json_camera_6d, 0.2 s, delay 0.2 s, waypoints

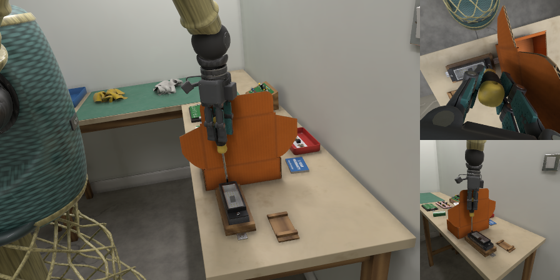R 27 -24 849, 11 87 48, 41 -48 78, 31. Camera 549, -12 -90 -42
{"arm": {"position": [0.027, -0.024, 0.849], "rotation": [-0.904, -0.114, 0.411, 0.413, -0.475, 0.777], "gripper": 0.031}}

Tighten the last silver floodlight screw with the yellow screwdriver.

{"arm": {"position": [0.031, -0.021, 0.850], "rotation": [-0.381, -0.402, 0.833, 0.917, -0.275, 0.288], "gripper": 0.022}}
